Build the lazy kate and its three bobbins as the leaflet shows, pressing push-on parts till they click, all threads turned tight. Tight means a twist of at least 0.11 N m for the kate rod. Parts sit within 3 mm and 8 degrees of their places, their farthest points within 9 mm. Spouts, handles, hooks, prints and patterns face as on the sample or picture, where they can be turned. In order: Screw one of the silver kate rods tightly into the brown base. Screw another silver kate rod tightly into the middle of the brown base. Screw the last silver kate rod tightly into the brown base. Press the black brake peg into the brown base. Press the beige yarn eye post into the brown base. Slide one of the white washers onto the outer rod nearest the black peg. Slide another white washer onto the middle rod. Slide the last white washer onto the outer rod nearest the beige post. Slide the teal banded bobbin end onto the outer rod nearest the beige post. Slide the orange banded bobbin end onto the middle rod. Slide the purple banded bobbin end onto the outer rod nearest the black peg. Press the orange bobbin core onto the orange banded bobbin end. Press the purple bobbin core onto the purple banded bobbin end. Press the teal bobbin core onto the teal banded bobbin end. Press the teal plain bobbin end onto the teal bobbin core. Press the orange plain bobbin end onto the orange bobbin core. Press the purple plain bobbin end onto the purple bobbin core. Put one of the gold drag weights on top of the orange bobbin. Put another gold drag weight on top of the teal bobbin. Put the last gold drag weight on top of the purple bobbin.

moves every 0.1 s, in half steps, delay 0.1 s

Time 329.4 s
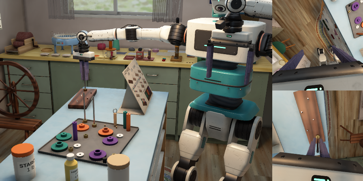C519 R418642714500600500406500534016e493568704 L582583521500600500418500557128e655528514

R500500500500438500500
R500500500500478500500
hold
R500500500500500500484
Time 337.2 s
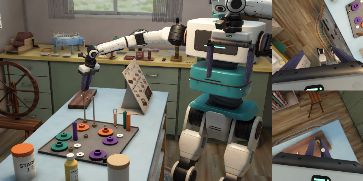C519 R417658715474594522565500576022e506576715 L582583521500600500418500557128e655528514

hold
R502502501500516500493
R502502501500534500504
R500500500500498500500
hold
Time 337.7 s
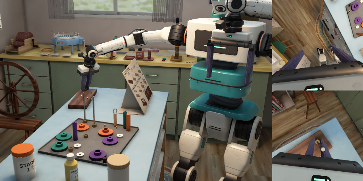C519 R417658715477594525573500568022e504575713 L582583521500600500418500557128e655528514

hold
hold
hold
R499500502500512500500
R499502502500524500500
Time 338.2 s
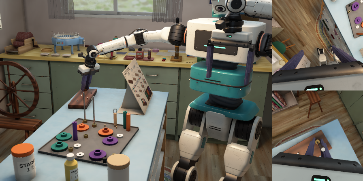C519 R417658715475594523568500573022e505575714 L582583521500600500418500557128e655528514

R499502502500530500500e484502486
R501502503500532500500
R501502503500534500500
R502502501500532500513
